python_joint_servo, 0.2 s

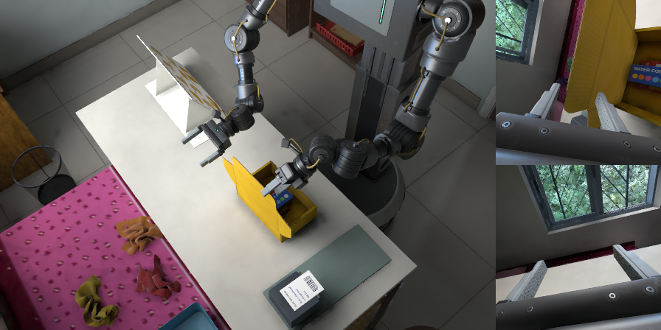R joints 39 19 -101 59 62 -40 62, 667 -224 185, 98 -14 -14, -14 -99 1, 110. L joints 22 6 -9 98 -51 -63 -35, 627 121 284, 65 -33 -68, -71 6 -71, 60. Torso joints 939. Base. Camera 1098 642 1522, -33 -43 -84, -72 69 -7
right.servo_j([0.681, 0.325, -1.756, 1.023, 1.087, -0.696, 1.082])
right.gripper.move(0.110)
left.servo_j([0.389, 0.102, -0.159, 1.709, -0.893, -1.098, -0.606])
left.gripper.move(0.060)
torso.move(0.939)
base.move(0.000, 0.000, 0.000)

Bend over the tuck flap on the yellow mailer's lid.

right.servo_j([0.681, 0.326, -1.757, 1.026, 1.089, -0.696, 1.080])
left.servo_j([0.403, 0.133, -0.283, 1.613, -0.645, -1.017, -0.739])
base.move(0.000, 0.000, 0.001)
